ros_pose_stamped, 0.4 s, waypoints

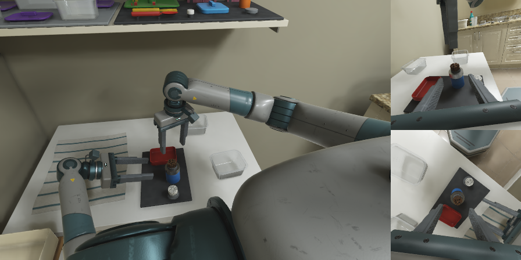R 612 134 198, 10 8 -99, -37 93 3, 74. L 596 240 117, 13 -93 -34, -99 -13 -1, 72. Camera 10 206 762, 75 -20 -63, -25 -97 1
right_pose: {position: {x: 0.6119, y: 0.1344, z: 0.1982}, orientation: {x: -0.189, y: 0.980, z: 0.028, w: 0.055}}
right_gripper: {position: 0.0740}
left_pose: {position: {x: 0.5964, y: 0.2399, z: 0.1166}, orientation: {x: 0.613, y: -0.543, z: 0.435, w: 0.374}}
left_gripper: {position: 0.0720}

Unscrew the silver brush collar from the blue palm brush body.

right_pose: {position: {x: 0.6127, y: 0.1414, z: 0.1402}, orientation: {x: -0.173, y: 0.985, z: 0.001, w: 0.002}}
left_pose: {position: {x: 0.6056, y: 0.2237, z: 0.0712}, orientation: {x: 0.611, y: -0.559, z: 0.413, w: 0.379}}
